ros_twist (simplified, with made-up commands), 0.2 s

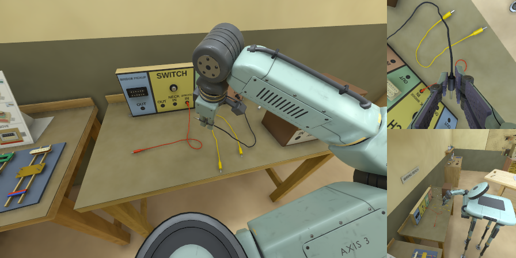R 582 -64 178, 36 -5 -93, -80 49 -33, 13. Base. Head -2 45. Camera 238 -3 484, 71 -2 -70, -3 -100 0

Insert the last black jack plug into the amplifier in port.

twist: {linear: {x: 0.045, y: -0.200, z: 0.128}, angular: {x: -0.02, y: -0.29, z: -0.61}}
gripper: {position: 0.000}
cmd_vel: {linear: {x: 0.000, y: 0.000}, angular: {z: 0.00}}
head: {pan: 0.00, tilt: 0.00}
